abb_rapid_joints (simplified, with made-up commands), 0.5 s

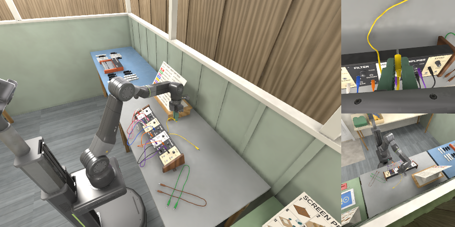R joints -18 41 62 -9 86 -164, 620 80 223, -8 -20 -98, 8 -98 19, 10. Torso joints 461. Base. Camera 164 -660 1012, 37 66 -65, 88 -47 2
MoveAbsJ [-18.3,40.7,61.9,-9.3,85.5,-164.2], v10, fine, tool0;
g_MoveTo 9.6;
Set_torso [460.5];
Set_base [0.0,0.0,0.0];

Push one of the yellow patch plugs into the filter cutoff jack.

MoveAbsJ [-25.6,33.8,75.1,-1.5,92.0,-167.2], v300, fine, tool0;
g_MoveTo 0.0;
Set_base [0.1,0.1,0.0];
